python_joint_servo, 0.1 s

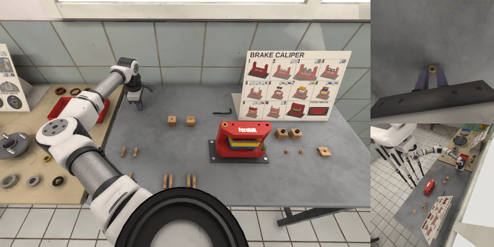R joints -55 85 93 74 94 85 74, 826 190 13, 0 0 -100, -100 6 0, 18. Torso joints 670. Base. Head -3 52. Camera 245 -4 605, 62 -3 -79, -5 -100 0
arm.servo_j([-0.958, 1.486, 1.630, 1.284, 1.638, 1.489, 1.300])
arm.gripper.move(0.018)
torso.move(0.670)
base.move(0.000, 0.000, 0.000)
head.move(-0.051, 0.906)

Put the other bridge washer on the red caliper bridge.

arm.servo_j([-0.964, 1.521, 1.602, 1.303, 1.614, 1.525, 1.290])
arm.gripper.move(0.013)
